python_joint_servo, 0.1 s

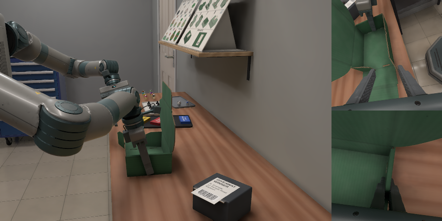R joints 67 21 -86 100 -127 84 71, 617 -32 820, 26 4 -97, 15 -99 0, 9. L joints 27 65 -38 128 -103 59 -39, 501 241 911, 29 -56 -78, -96 -14 -26, 62. Torso joints 733. Base. Camera 666 -987 1298, 1 96 -27, 100 -1 -1
right.servo_j([1.164, 0.372, -1.499, 1.747, -2.209, 1.470, 1.231])
right.gripper.move(0.009)
left.servo_j([0.472, 1.137, -0.655, 2.230, -1.805, 1.034, -0.680])
left.gripper.move(0.062)
torso.move(0.733)
base.move(0.000, 0.000, 0.000)

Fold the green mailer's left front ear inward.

right.servo_j([1.160, 0.371, -1.500, 1.740, -2.208, 1.465, 1.228])
right.gripper.move(0.000)
left.servo_j([0.440, 1.164, -0.665, 2.341, -1.820, 1.074, -0.552])
